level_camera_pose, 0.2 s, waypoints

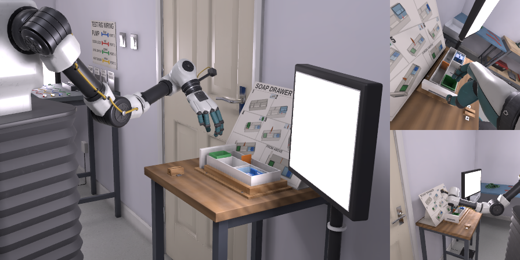R 61 407 1639, 18 98 9, 49 -2 -87, 46, tips 15 17 124, 23 77 126, 6 77 126, -10 40 66, -21 39 60. Base. Camera 543, 0 24 97, 100 0 0
R515602660518598509549498413046t500500500i500500500m500500500r500500500l500500500 B500500500

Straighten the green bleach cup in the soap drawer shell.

R514600659522597510549498413046
